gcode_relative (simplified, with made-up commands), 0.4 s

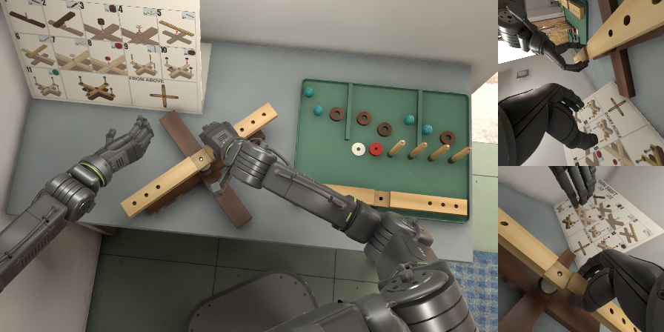R 494 -86 101, 9 7 -99, 97 23 10, 30, tips 12 17 104, 17 60 105, 3 60 105, -10 60 102, -24 56 92. L 578 64 175, 83 -21 -51, 26 97 2, 49, tips 13 -8 104, 18 -70 106, 3 -70 105, -10 -71 102, -23 -73 91. Base. Camera 186 -37 1130, 23 -10 -97, -40 -92 0

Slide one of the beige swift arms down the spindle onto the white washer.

T1 G91 G1 X-0.1 Y-0.4 Z-2.3 A-0.1 B0.0 C-0.5 S15.6
